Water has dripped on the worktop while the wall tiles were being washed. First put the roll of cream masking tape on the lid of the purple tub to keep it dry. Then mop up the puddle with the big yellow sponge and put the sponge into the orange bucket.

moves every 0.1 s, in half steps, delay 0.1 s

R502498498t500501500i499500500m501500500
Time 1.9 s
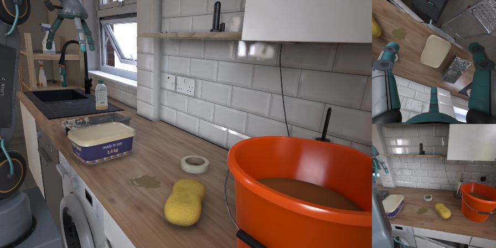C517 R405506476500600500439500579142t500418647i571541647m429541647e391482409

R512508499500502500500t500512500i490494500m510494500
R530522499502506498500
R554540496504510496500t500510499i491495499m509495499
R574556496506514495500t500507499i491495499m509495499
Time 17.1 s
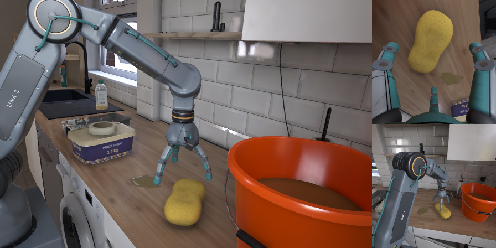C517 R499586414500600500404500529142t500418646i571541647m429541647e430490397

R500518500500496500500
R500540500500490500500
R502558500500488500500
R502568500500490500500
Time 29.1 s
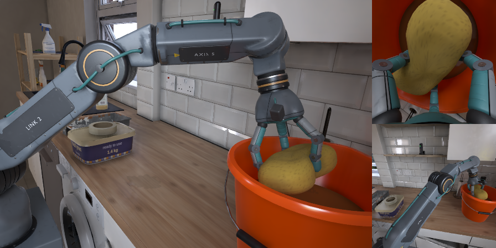C517 R554559365524595480440531574086t500447647i544526647m457526647e461514382

R514560480506502503500
R508548485506500503500
R505532489t500497500i503501500m497501500
Rt500488501i512506501m488506501
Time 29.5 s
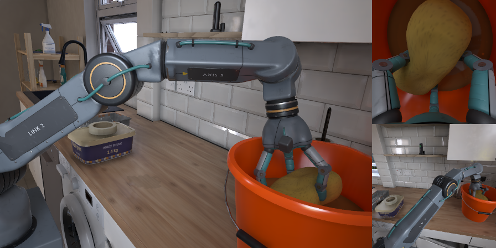C517 R556569362522596483440527575088t500446647i544526647m456526647e464518379

R500502500500500500500t500483500i517509500m482509500
Rt500485499i515508499m485508499
Rt500492499i508505499
hold
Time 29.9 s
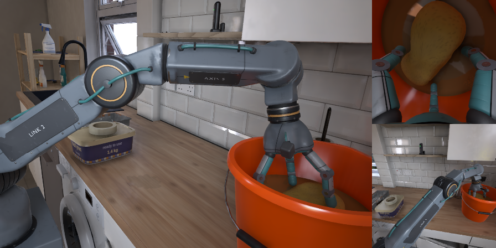C517 R556569362522596483440527575125t500428647i561535647m439535647e464519379

hold
hold
Rt500501500
hold
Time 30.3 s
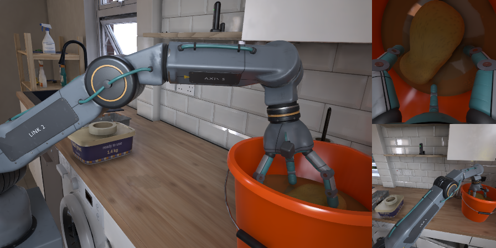C517 R556569362522596483440527575127t500428647i562536647m438536647e464519379

hold
hold
hold
hold
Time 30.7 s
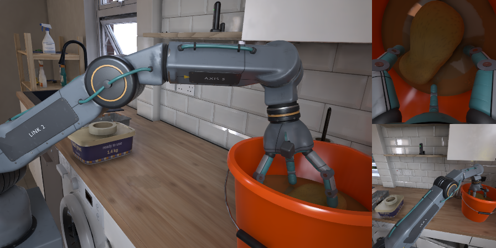C517 R556569362522596483440527575126t500429647i562536647m438536647e464519379

hold
hold
hold
hold
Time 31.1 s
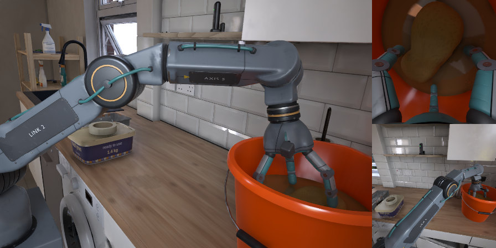C517 R556569362522596483440527575126t500429647i562536647m438536647e464519379

hold
R496474502498500496500t500492500i507504500m493504500
R492446505493500493500t500489500i509505500m491505500
R489410509491500487500m493504500
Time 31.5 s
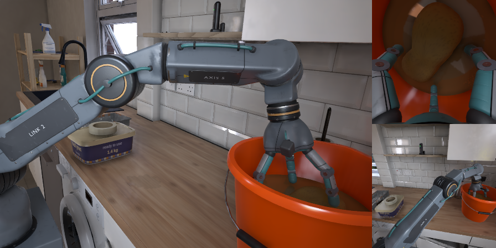C517 R556566362524596482440529575141t500421647i568539647m432539647e463517380

R483388510488500485500t500497500
R475374507488500483500
R464370504488500485500
R446376502491500487500
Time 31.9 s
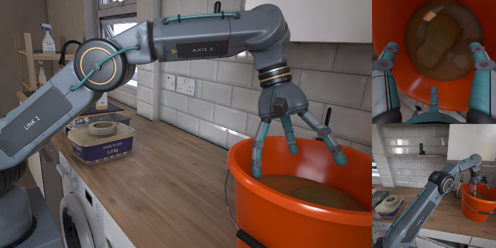C517 R553548363531592476443538573142t500418647i571541647m429541647e458512382

R428388500493500491500
R411404498495500494500
R405422498498500496500
R417444497
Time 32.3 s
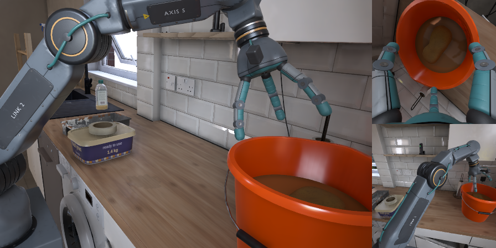C517 R539528363537589473445544571142t500418647i571541647m429541647e441496384

R434462499
R462478498
R482490500
hold
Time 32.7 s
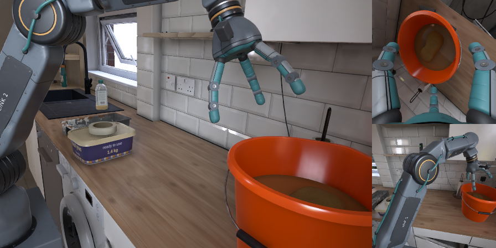C517 R530523363537589473446545571142t500418647i571541647m429541647e433491384

hold
hold
hold
hold
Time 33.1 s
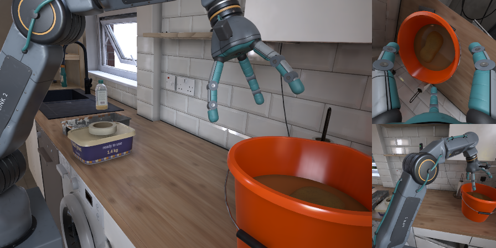C517 R530523363537589473445545571142t500418647i571541647m429541647e432491384

hold
hold
hold
hold
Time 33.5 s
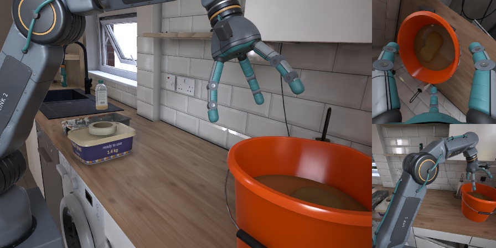C517 R530523363537589473445545571142t500418647i571541647m429541647e432491384

hold
hold
hold
hold
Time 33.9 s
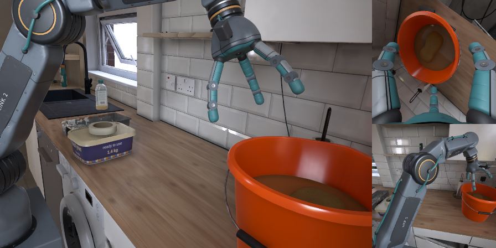C517 R530523363537589473445545571142t500418647i571541647m429541647e432491384

hold
hold
hold
hold
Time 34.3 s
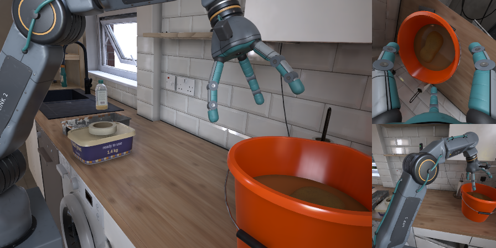C517 R530523363537589473445545571142t500418647i571541647m429541647e432491384

done
